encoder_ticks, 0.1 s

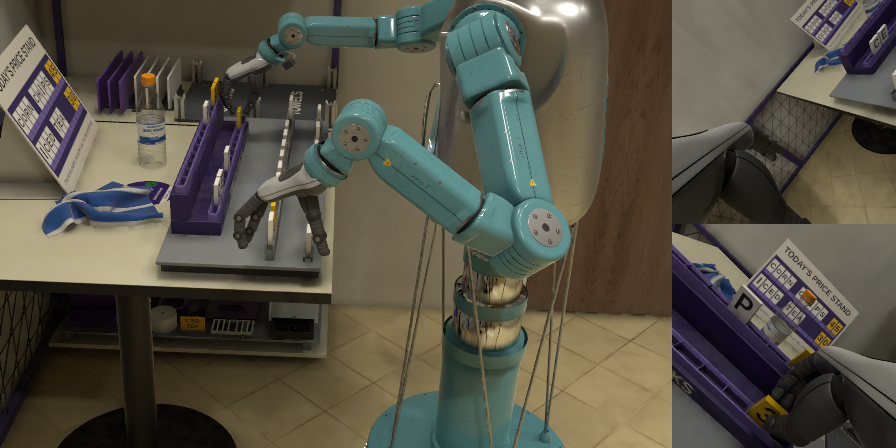R joints 53 42 -46 73 52 -49 7, 632 -327 873, 8 1 -100, 97 22 8, 17, tips 15 31 124, 24 62 125, 7 63 126. L joints -24 39 54 134 63 -87 -1, 304 464 974, 0 0 -100, -100 0 0, 96, tips 15 12 123, 21 -106 124, 4 -106 125. Torso joints 323. Base. Camera 1 1589 1599, 18 -87 -45, -97 -22 4
2646,2528,1528,2873,2643,1490,2125,17,15,31,124,24,62,125,7,63,126,1771,2490,2662,3569,2762,1058,2034,96,15,12,123,21,-106,124,4,-106,125,323,0,0,2048

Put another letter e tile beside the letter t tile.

2642,2566,1540,2931,2655,1458,2143,23,15,28,124,24,65,125,7,66,126,1771,2489,2663,3570,2763,1058,2034,96,15,12,123,21,-106,124,4,-106,125,323,0,0,2048
